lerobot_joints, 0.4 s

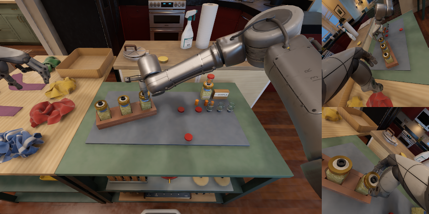R joints 101 29 -106 100 55 -53 97, 674 88 148, -1 1 -100, 97 25 -1, 50, tips 13 16 134, 26 83 136, 6 82 135, -11 47 60. L joints 38 96 -22 102 124 -73 -38, 545 481 305, 0 0 -100, -54 84 0, 67, tips 12 -9 134, 25 -93 136, 7 -93 135, -11 -43 71. Torso joints 680. Base. Head 0 46. Camera 136 3 600, 69 0 -72, 0 -100 0
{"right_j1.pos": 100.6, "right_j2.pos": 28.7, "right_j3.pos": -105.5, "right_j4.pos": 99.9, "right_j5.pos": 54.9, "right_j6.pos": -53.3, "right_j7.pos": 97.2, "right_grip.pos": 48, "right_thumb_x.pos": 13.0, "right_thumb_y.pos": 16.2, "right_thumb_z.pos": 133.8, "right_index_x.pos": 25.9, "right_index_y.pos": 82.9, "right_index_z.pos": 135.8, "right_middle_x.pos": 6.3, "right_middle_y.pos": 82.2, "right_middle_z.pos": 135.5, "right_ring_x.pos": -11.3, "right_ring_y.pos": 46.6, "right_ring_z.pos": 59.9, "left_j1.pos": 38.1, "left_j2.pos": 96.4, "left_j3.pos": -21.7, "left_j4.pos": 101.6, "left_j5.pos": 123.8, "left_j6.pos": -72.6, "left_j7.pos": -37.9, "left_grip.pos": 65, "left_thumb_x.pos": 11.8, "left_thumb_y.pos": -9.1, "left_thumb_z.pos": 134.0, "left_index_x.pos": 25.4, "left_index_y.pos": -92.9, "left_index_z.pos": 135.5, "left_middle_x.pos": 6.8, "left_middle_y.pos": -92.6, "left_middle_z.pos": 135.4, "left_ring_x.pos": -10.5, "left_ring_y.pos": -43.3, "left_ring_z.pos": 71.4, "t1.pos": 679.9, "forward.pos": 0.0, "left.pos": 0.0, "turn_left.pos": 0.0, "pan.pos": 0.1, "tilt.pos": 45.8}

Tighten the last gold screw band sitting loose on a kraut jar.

{"right_j1.pos": 102.7, "right_j2.pos": 16.0, "right_j3.pos": -101.8, "right_j4.pos": 88.2, "right_j5.pos": 72.9, "right_j6.pos": -83.3, "right_j7.pos": 130.2, "right_grip.pos": 34, "right_thumb_x.pos": 14.7, "right_thumb_y.pos": 35.7, "right_thumb_z.pos": 130.8, "right_index_x.pos": 24.8, "right_index_y.pos": 73.0, "right_index_z.pos": 134.4, "right_middle_x.pos": 6.8, "right_middle_y.pos": 72.7, "right_middle_z.pos": 133.1, "right_ring_x.pos": -11.2, "right_ring_y.pos": 46.5, "right_ring_z.pos": 60.2, "left_j1.pos": 38.2, "left_j2.pos": 96.3, "left_j3.pos": -21.8, "left_j4.pos": 101.6, "left_j5.pos": 123.7, "left_j6.pos": -72.6, "left_j7.pos": -37.8, "left_grip.pos": 65, "left_thumb_x.pos": 11.7, "left_thumb_y.pos": -9.4, "left_thumb_z.pos": 134.1, "left_index_x.pos": 25.4, "left_index_y.pos": -93.6, "left_index_z.pos": 135.5, "left_middle_x.pos": 6.1, "left_middle_y.pos": -93.2, "left_middle_z.pos": 135.4, "left_ring_x.pos": -10.6, "left_ring_y.pos": -43.9, "left_ring_z.pos": 71.4, "t1.pos": 679.7, "forward.pos": 0.1, "left.pos": 0.0, "turn_left.pos": 0.0, "pan.pos": 0.1, "tilt.pos": 45.8}
